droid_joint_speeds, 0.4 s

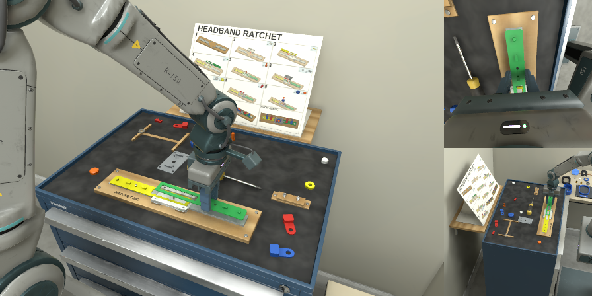R joints 3 13 -20 126 10 44 57, 410 -125 46, 0 5 -100, -100 -5 0, 29. Torso joints 551. Base. Camera -39 -368 538, 74 35 -57, 43 -90 0

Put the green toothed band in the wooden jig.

[0.03, 0.02, 0.01, 0.02, 0.06, -0.05, -0.06, 1.00, 0.000, 0.000, 0.000, 0.000]
